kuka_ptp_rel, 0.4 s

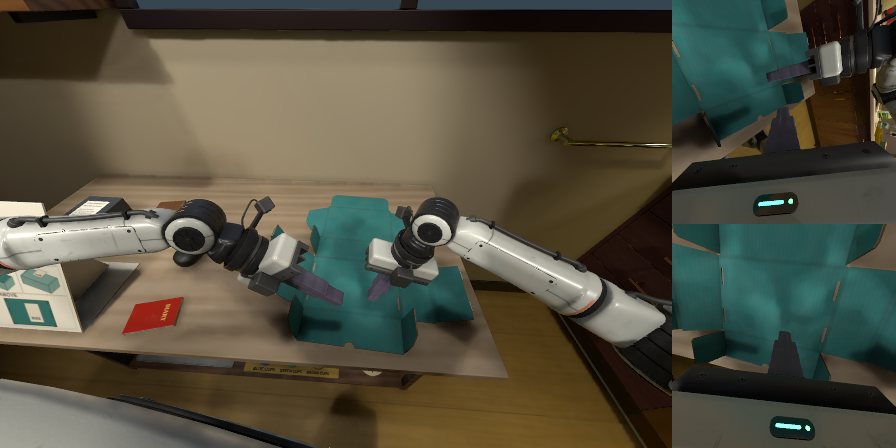R joints 61 25 -72 100 71 -85 65, 422 -16 51, -2 26 -97, 7 -96 -26, 0. L joints 68 65 -82 133 91 -43 61, 346 60 150, 10 -72 -69, -4 -69 72, 0. Torso joints 374. Base. Head 12 45. Camera 150 17 546, 69 15 -71, 21 -98 0

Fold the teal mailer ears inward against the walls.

R: PTP_REL {A1 -3.12, A2 10.55, A3 13.01, A4 -3.23, A5 12.00, A6 6.02, A7 -1.31}
R: GRIP(30.0)
L: PTP_REL {A1 -5.20, A2 -16.99, A3 -2.59, A4 -7.79, A5 2.20, A6 2.58, A7 -5.09}
